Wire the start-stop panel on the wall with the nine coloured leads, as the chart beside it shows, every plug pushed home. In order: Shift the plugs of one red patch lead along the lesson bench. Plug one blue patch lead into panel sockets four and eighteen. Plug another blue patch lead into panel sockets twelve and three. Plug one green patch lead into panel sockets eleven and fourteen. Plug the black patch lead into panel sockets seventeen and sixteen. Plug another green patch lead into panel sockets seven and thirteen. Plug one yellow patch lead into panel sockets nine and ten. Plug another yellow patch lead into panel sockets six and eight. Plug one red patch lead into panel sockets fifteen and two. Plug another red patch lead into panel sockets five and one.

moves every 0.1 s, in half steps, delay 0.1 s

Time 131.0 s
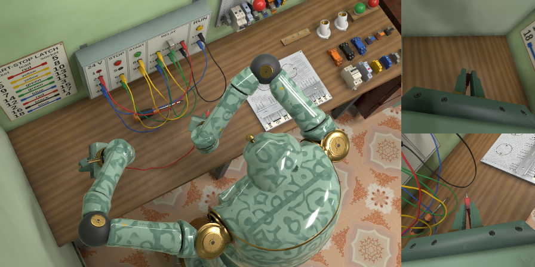C570 R543922417510576564597507477011e580838425 L437923369437577500489491599011e460848305

R433432499500474513500 L519446566510538497500
R427436504500474513500 L519446566510538497500
R423440509501474514500 L519446566510538497500
R419448513501474514500e508494504 L519448566512536496500
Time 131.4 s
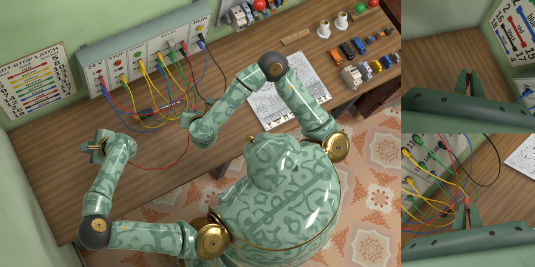C570 R530907416491576564599515495011e583830423 L441912383441578522516484597011e461846303

R417452517501474514500e502504506 L519448566513536497500
R413460522500472513500e500512510 L520448568512538499500
R413468525500472513500e497516510 L520448568510538497500
R411474529500474513500e494526512 L523450568510538497500
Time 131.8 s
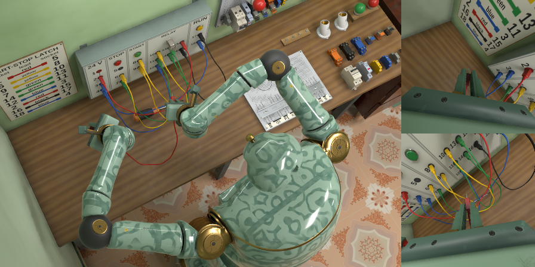C570 R510895419470574560595525516011e584830424 L446900399453576545543475587011e461844304

R411480532501474514500 L524452570512538496500
R412488534501474514500 L526454569512538496500
R413492538501474514500 L529454569512538499500
R418500541501478512500 L529456569512536499500
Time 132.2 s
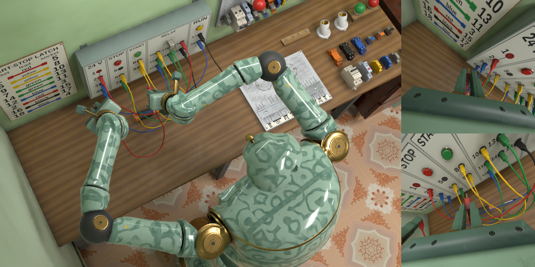C570 R494891425455571554589533531011e582836426 L450891412467573560562469572011e462844308

R427506542500482510500 L526462566510534497500
R443510537 L519472556510530497500
R464510528500496503500 L513482543507522499500
R481506515 L509490524504512499500
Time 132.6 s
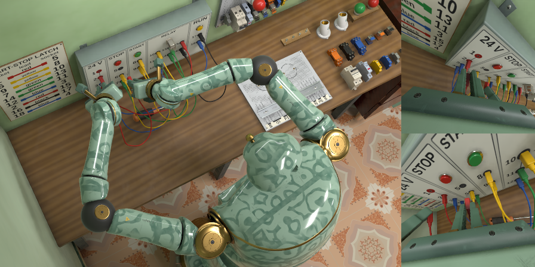C570 R477891433443567547581539543011e578845426 L455883426486569571577463552011e462845315

R492502506
L502498499500502500500
L502500499
hold
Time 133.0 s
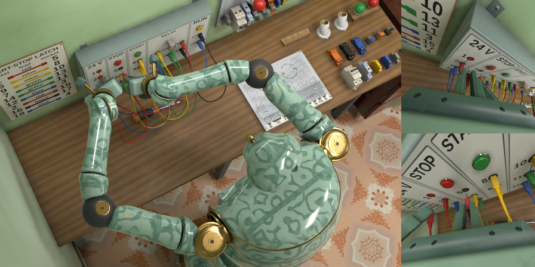C570 R473892436442567546581539544011e576847425 L456881431492567574581461544011e462846318

R502500499
hold
hold
hold
